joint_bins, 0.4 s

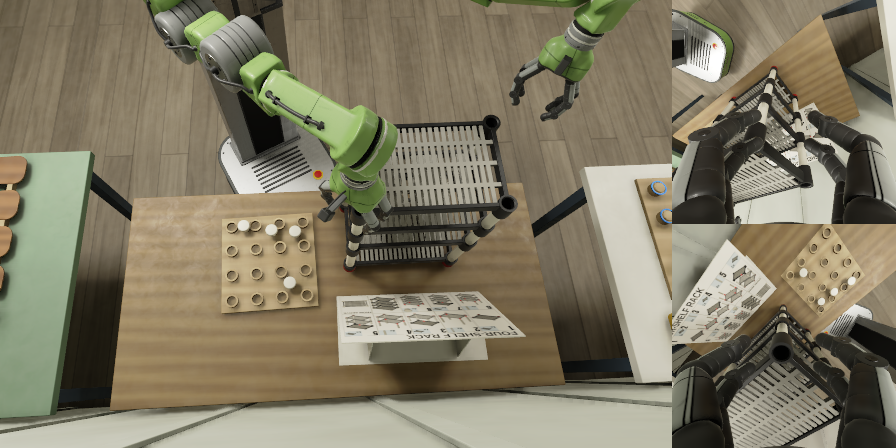R joints -14 53 47 13 121 149 -67, 656 -51 504, -1 2 -100, -94 -35 0, 71, tips 18 -44 147, 18 43 147, -18 43 147, -18 -43 147. L joints 27 48 49 17 135 149 -55, 632 405 497, 12 -23 -97, 89 46 0, 51, tips 18 34 147, 18 -33 147, -18 -33 146, -18 33 146. Torso joints 820. Base. Camera 895 -244 1266, -28 18 -94, 49 87 2

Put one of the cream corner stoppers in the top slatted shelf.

128 129 127 128 128 128 128 145 128 128 128 128 128 128 128 128 128 128 128 128 128 129 127 128 129 127 128 105 128 128 128 128 128 128 128 128 128 128 128 128 128 129 129 127
